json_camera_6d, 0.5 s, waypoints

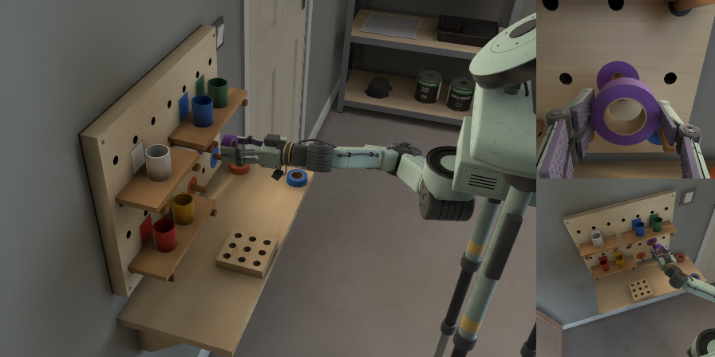R -98 -86 1555, -94 -13 30, 32 -56 77, 64. Base. Camera 1100, 2 -80 -60
{"arm": {"position": [-0.098, -0.086, 1.555], "rotation": [-0.067, -0.819, -0.570, 0.320, -0.559, 0.765], "gripper": 0.064}, "base": [0.000, 0.000, 0.000]}

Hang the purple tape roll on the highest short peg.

{"arm": {"position": [-0.108, -0.086, 1.547], "rotation": [0.023, -0.801, -0.598, 0.320, -0.561, 0.763], "gripper": 0.054}, "base": [0.000, 0.000, 0.000]}
